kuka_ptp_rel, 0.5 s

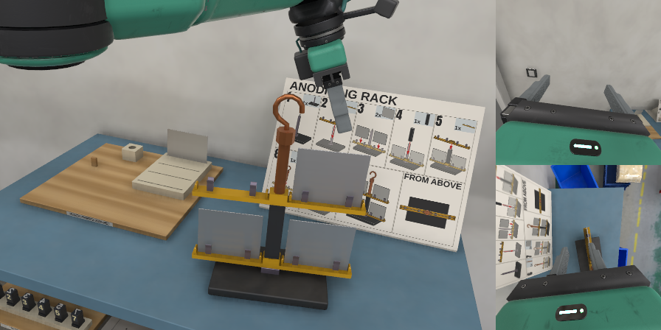R joints 87 106 -86 75 71 -80 -117, 286 -925 305, -1 -37 -93, -100 4 0, 40. L joints 46 70 34 125 -89 85 19, 385 438 744, 94 -34 -7, -34 -94 -1, 110. Torso joints 727. Base. Camera -335 -818 529, 89 4 -46, 8 -99 7

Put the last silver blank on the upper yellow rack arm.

R: PTP_REL {A1 -2.45, A2 -6.91, A3 1.86, A4 7.71, A5 -1.67, A6 -5.07, A7 16.78}
L: PTP_REL {A1 0.06, A2 0.04, A3 0.11, A4 0.05, A5 0.09, A6 0.08, A7 0.07}
